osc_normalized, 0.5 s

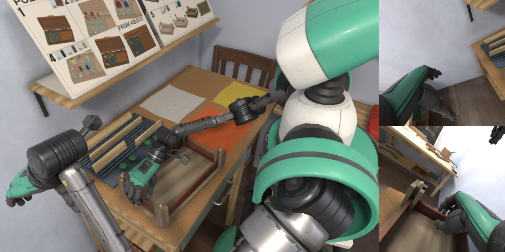R 453 109 847, 5 22 -97, 37 90 22, 23, tips 15 28 124, 21 66 126, 4 66 125, -13 67 121, -27 69 110. L 522 322 1111, 0 0 -100, -100 0 0, 96, tips 15 12 123, 21 -106 124, 4 -106 125, -13 -107 122, -28 -104 102. Base. Camera 146 525 1585, 25 -72 -65, -94 -33 0

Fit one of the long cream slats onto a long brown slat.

[0.003, 0.003, 0.177, 0.000, 0.000, 0.000, 0.52, 0.000, 0.000, 0.000, 0.000, 0.000, 0.000, 0.000, 0.000, 0.000, 0.000, 0.000, 0.000, 0.000, 0.000, 0.000, 0.000, 0.000, 0.000, 0.000, 0.000, 0.000, -1.00, 0.000, 0.000, 0.000, 0.000, 0.000, 0.000, 0.000, 0.000, 0.000, 0.000, 0.000, 0.000, 0.000, 0.000, 0.000, 0.000, 0.000, 0.000]
